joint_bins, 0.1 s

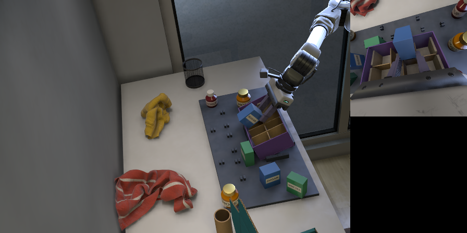R joints 91 93 -85 129 -117 72 60, 701 -211 101, 58 -19 -79, -31 -95 1, 37. Torso joints 562. Base. Camera 1277 730 1094, -21 -73 -65, -90 41 -16

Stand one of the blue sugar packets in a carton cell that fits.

128 128 128 128 128 128 128 80 128 128 128 128
